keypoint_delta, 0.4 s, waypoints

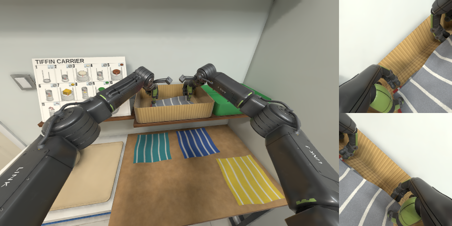R 108 311 631, -5 98 17, -27 -18 95, 27, tips 14 26 124, 24 68 125, 6 67 125, -10 40 66, -22 39 60. L -87 318 603, 0 99 17, -2 17 -99, 27, tips 15 -26 124, 24 -68 125, 7 -68 125, -10 -41 65, -21 -39 59. Base. Head -9 34. Camera 1457, 0 57 82, 100 0 0

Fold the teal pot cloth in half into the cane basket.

R500473498501501495498498508t500497500i500504500m500504500r500500500l500500500 L500472497500502496500499510t500504500i500496500m500496500r500500500l500500500 B500500500
